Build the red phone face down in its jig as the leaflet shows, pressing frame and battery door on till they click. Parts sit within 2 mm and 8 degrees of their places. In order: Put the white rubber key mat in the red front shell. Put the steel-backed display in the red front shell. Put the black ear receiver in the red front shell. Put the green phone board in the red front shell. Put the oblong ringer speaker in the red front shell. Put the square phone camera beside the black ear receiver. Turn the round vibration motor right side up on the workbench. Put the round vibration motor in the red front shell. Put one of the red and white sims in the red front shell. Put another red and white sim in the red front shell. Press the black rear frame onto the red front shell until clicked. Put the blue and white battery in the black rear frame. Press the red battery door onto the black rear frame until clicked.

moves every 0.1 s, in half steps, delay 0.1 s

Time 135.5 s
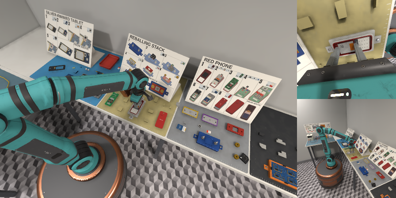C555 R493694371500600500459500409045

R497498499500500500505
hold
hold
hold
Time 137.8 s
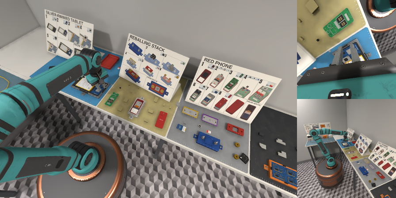C555 R432680390501600499428500430023

R338500547501540501500
R336500548502540501500
R332500550500540503500
R328500550502542504500
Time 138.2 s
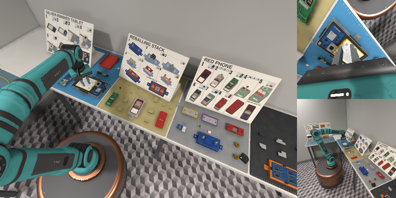C555 R407680398502600499415501447023

R325498551502542504500
R323498552501540503500
R323500551501538503500
R322500553501536503500
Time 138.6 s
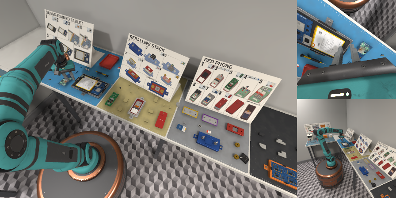C555 R381680406501600500405501467023

R324506551501534503500
R327514552499530502500
R340528548500524502500
R366544538500518502500
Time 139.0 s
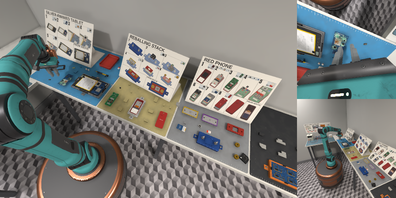C555 R354681415501600500401501485023

R399554528500512502500
R431552518
R459544510
R480528504502502502500
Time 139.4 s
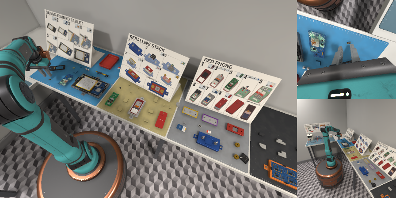C555 R338689420501600499400501491023

hold
hold
hold
hold
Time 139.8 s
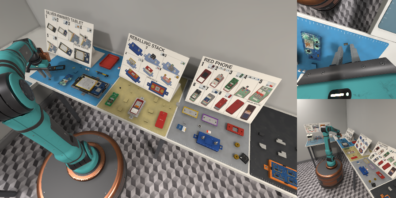C555 R336692420500600500400500492023

R500510496500504500500
R502520496500506500500
R502526494500508500500
R502524494500510500500
R502518494
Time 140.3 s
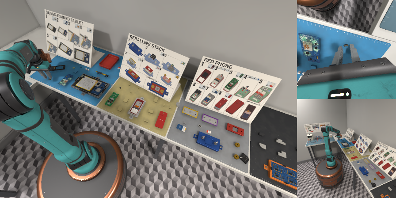C555 R336694420500600500400500494023

R500512496
R500506498
R500504498
hold
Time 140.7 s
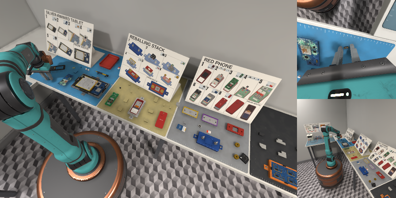C555 R336697420500600500400500498023

R500498498500500500487
hold
R500498498
hold
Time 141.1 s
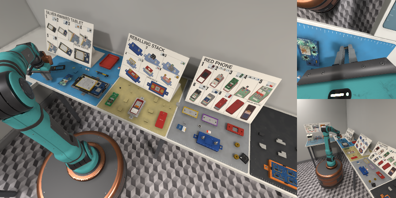C555 R336697420500600500400500498013

R500498498500500500497
R500498498500500500506
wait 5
R502498496
hold
hold
R502492496
R502486496
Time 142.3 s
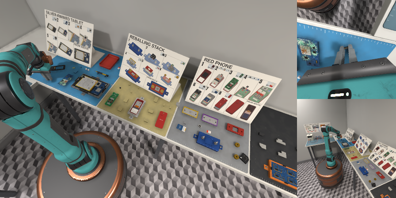C555 R337697419500600500400500498013

R500476498
R502466498
R512452494
R528440491
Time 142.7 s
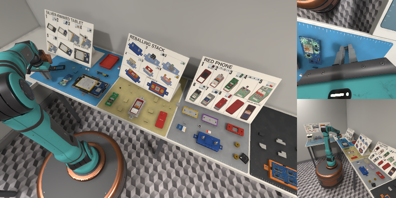C555 R337694419500600500400500498013

R558430481502502500500
R589428474502504500500
R623440465500506500500
R649458458500510500500
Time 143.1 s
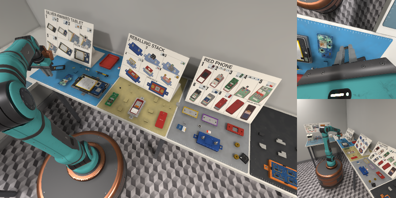C555 R346684417500600500400500499013

R666476455500512500500
R674488453500514498500
R677496452500514498500
R678498450500516496500
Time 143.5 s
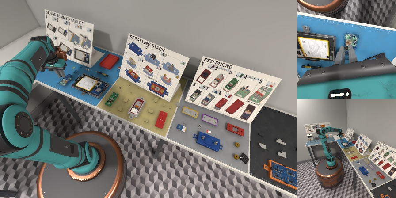C555 R372680410499600500400499505013

R679500449500516496500
R678498449500516496500
R676500451500518498500
R673500451500518498500
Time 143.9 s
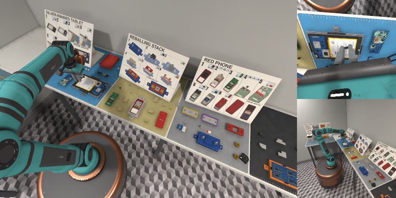C555 R400680403499600500401499514013

R671500453499518496500
R670500453499516496500
R670498453499516496500
R670498453499516496500
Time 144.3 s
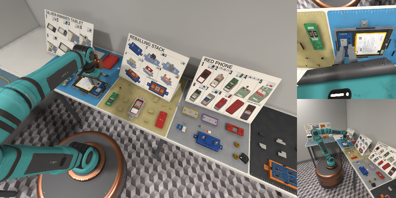C555 R426680396498600500403498523013

R672498453499516496500
R675500451499516496500
R677500451499516496500
R679500450499514496500
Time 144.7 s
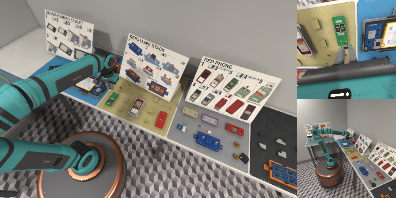C555 R453680389499600500405499532013

R676504451499514496500
R672512453499512498500
R653528457499510498500
R628544464
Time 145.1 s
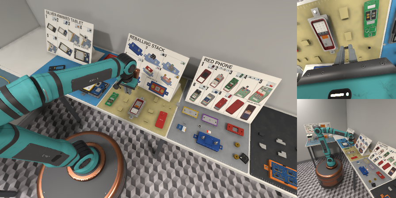C555 R480681382499600501408499539013

R591550474
R560548482
R533536490
R515520493499500498500
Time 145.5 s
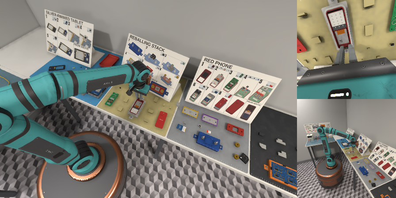C555 R495688378499600500409499541013

hold
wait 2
R500498500
hold
hold
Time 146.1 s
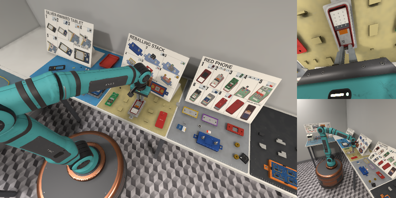C555 R496690378500600500409500541013

R498498501
hold
R498498501
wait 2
R498504501
R498512501
R499514503
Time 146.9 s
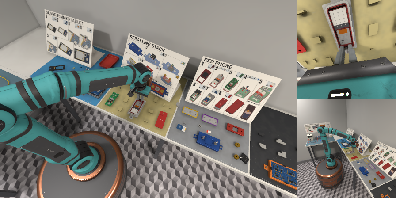C555 R496690378500600500409500541013

R501512502
R500508500
hold
R497502499
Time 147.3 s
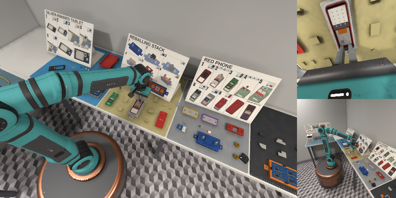C555 R496693378500600500409500541013

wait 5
R499498498
hold
hold
R497498499500502500510
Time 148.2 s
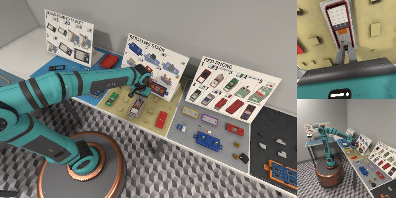C555 R496693378500600500409500541013

R497498499500502500505
hold
hold
R499498498
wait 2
R499486498
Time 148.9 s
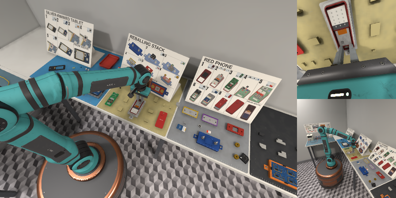C555 R496693378500600500409500542018

R496474500
R480468500
R459472501500498500534
R431480503
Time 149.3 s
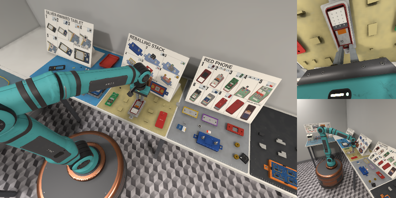C555 R495690378500600500409500541018

R406486505
R382492507
R365496508
R359498508
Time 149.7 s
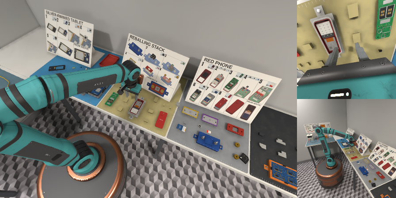C555 R480688379500600500409500541052

R360498505
R373500506
R392502504
R418506503
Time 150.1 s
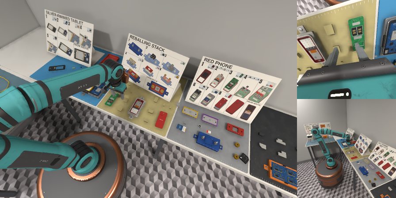C555 R459688381501600500409501541052

R442508502
R465508500
hold
hold
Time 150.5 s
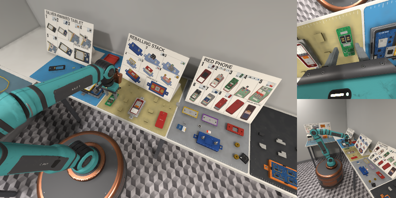C555 R450689381500600500409500541052

hold
hold
R499510498
R501522497
R500528496
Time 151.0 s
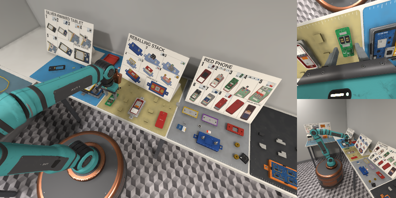C555 R450690381500600500409500541052

R500526496
R498520496
R498514496
hold
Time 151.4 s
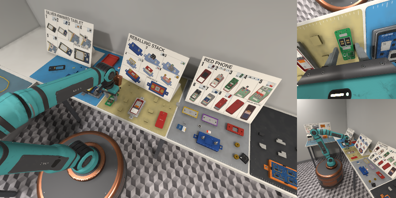C555 R450694381500600500409500541052

hold
R499500498
R500500500500500500487
hold
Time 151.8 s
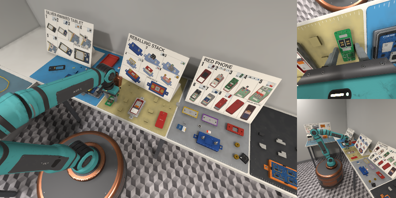C555 R450695381500600500409500541052

hold
hold
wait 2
R499494498
R499488498
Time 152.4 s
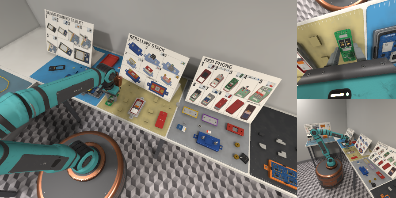C555 R450695381500600500409500541043

R499476498
R501468497
R513464494
R532466488
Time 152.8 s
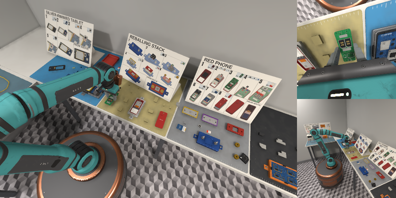C555 R450692381500600500409500541043

R558474478
R581480470
R602488463
R617492459
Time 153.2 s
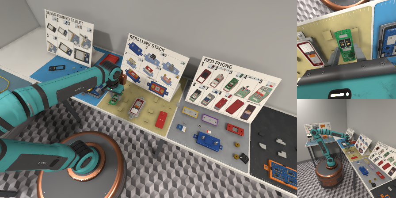C555 R459688378499600500409499541043

R625496455
R625500455
R613502458
R596504466
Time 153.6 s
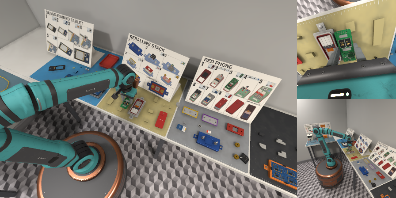C555 R478688371499600500409499541043

R571508473
R548512481
R527508488
hold
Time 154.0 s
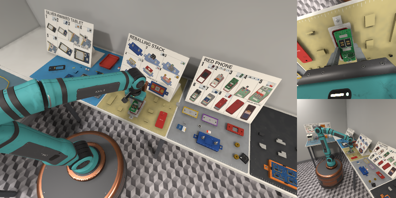C555 R490689367499600500409499541043

hold
hold
hold
R500506500
R497512499
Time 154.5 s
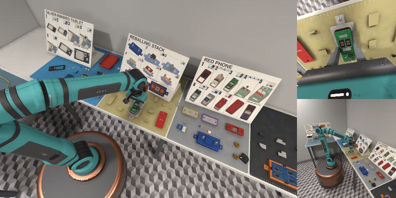C555 R491690367500600500409500541043

R497514499
R497512499
R499508498
R499506498
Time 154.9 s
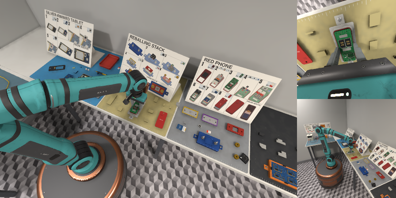C555 R491692367500600500409500541043

hold
hold
hold
hold
R497498499502500499510
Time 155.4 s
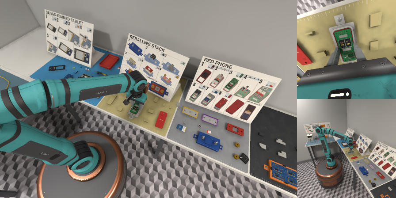C555 R491693367500600500409500541043

R497498499502500499505
hold
hold
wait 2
R499486498
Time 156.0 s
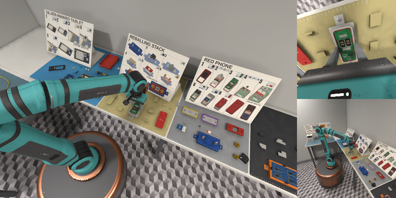C555 R491693367500600500409500541048

R502472499
R511456495
R526446490500502500481
R557442481500504500500
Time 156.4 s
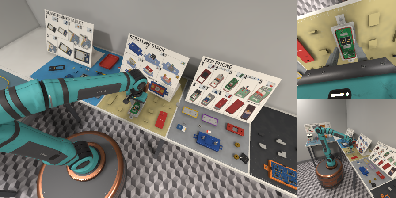C555 R492689367500600500409500541047

R588444472500508500500
R620456463500512500500
R641470456499516498500
R653484450497520499500
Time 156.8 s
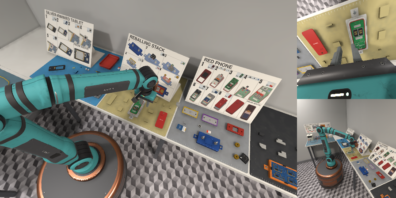C555 R506681363500600501411499545029

R659494447497522499500
R663498447499524498500
R662498448499526498500
R664498448499526498500
